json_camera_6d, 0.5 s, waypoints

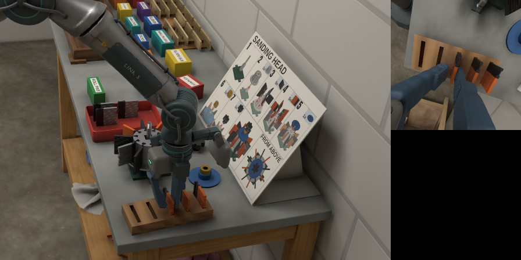R -53 163 1437, -8 83 55, 92 -15 36, 17. Camera 993, 8 -83 -55
{"arm": {"position": [-0.053, 0.163, 1.437], "rotation": [-0.382, -0.537, 0.752, 0.921, -0.149, 0.361], "gripper": 0.017}}

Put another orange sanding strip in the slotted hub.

{"arm": {"position": [-0.055, 0.173, 1.444], "rotation": [-0.389, -0.536, 0.749, 0.918, -0.155, 0.365], "gripper": 0.000}}
